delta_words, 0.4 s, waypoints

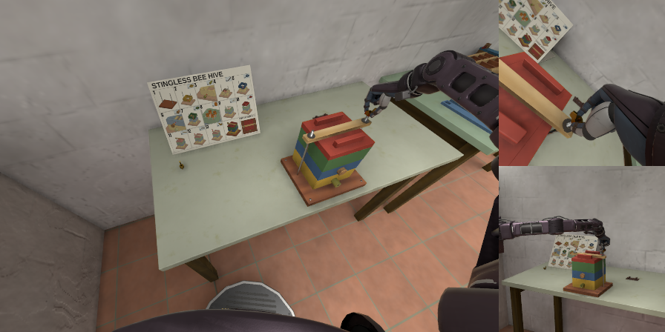R 378 375 500, 2 100 4, -35 -3 94, 5, tips 13 26 105, 13 51 106, 6 37 57, -8 35 50, -18 34 46. Base. Camera 644, 0 80 60, 100 0 0

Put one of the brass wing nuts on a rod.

R right 1 down 2 tipaway 0 close 5t500506499i501494498m500499499r500500500l500500500
